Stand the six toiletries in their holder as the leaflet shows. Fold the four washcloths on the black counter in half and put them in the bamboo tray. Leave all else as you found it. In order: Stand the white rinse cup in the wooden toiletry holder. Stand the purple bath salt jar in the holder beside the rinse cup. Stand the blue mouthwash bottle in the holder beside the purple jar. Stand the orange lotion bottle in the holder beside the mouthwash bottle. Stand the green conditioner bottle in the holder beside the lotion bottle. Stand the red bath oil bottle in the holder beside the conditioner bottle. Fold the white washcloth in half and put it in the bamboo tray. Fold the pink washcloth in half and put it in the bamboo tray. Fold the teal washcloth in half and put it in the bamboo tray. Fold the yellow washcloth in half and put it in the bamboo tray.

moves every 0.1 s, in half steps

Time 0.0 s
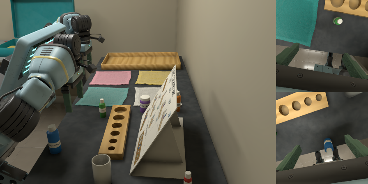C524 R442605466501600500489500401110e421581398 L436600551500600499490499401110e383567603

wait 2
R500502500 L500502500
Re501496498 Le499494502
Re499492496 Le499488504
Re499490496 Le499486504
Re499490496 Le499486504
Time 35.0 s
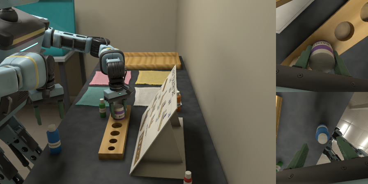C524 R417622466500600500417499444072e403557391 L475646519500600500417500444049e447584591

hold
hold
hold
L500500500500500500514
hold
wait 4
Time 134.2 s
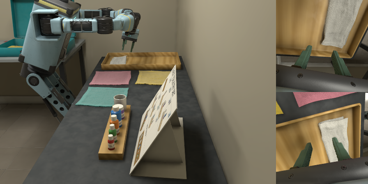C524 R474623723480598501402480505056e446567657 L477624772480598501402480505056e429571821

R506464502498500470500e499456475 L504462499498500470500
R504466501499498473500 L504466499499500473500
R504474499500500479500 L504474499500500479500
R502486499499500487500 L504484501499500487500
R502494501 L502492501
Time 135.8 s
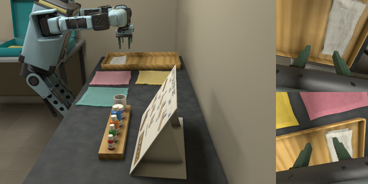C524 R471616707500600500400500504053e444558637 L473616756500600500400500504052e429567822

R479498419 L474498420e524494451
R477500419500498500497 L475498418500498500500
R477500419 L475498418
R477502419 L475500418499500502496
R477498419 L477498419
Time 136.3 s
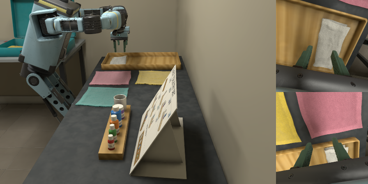C524 R464616685500600501400500503050e435558616 L466616734500600500400500504048e435567807

R477498419499500502496e455496430 L474500420
R477500419e452496433 L474500420500498500500
R479502419498498499500 L474500420500498500497e513494431
R478512421 L476508423e508496432
R476520427500500500497 L474518427500500500500
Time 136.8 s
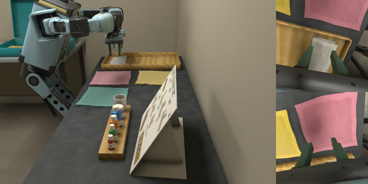C524 R458617663501600500400501502043e421558598 L459617712500600500400500503045e439566789

R473532431 L473534431
R475540433 L475542433
R476544435 L476542435
R477542440 L475540441500500500497
R483530456 L481530455
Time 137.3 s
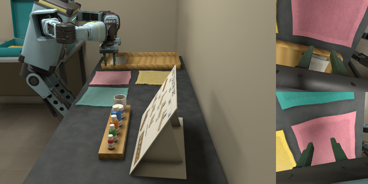C524 R451628646500600500400500502043e406564586 L451628695499600501400499503042e438572772

R488518474 L489520472
R495508488 L497508489
L499502498
hold
hold
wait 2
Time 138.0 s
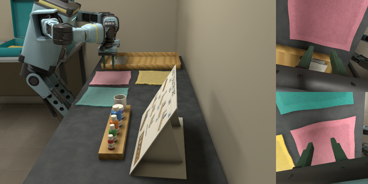C524 R450629644500600500400500502043e403565584 L450629693500600501400500503042e437574769

R500510500 L500510500
R500520500 L502520501
R501536498 L502538499
R501550498 L501552498498500499500e498522499
R500560500e509514505 L501560498e496524499
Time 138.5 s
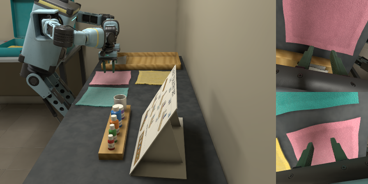C524 R450639643500600500400500502043e403567584 L451639693500600500400500503042e437577768

R500560500 L502560501
R500558500 L502560501
R498556499500502500500 L501558498
R500542500 L501542498
R500524500500500500500 L500526500
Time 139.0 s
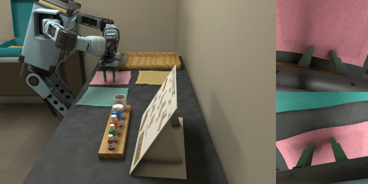C524 R450652643500600500400500503043e406572586 L451653692500600500400500503042e435585767

R499510502 L500512500
R500504500
hold
R500500500
hold
R500502500 L500502500
R500504500 L500504500
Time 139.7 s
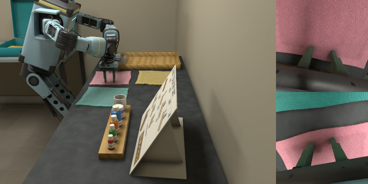C524 R450654643500600500400500503043e406572586 L451654692500600500400500503042e435586767

R500506500 L500506500
R500506500 L500506500
R500508500 L500508500
R500508500500500500497 L500508500
R500508500500500500496 L500508500
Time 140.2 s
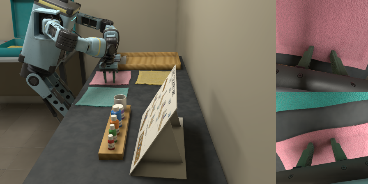C524 R450655643500600500400500503040e406573586 L451655692500600500400500503042e434587767

R500508500500500500490
hold
R498506499499500502509
hold
hold
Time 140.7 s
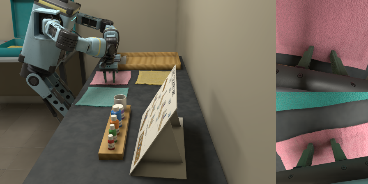C524 R450655644500600500400500503042e407573586 L451655692500600500400500503042e434587767

hold
L500506500
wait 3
R501508498501500498500
L500506500500500500500
R501506498
hold
L500508500
R501508498500500500496 L500508500500500500496
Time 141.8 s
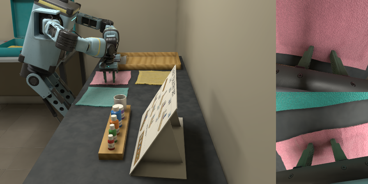C524 R450655644501600500400501503042e406573586 L451655692500600500400500503042e434587767

L500506500
R501506498 L500506500500500500496
hold
R501508498500500500495 L500508500500500500495
hold
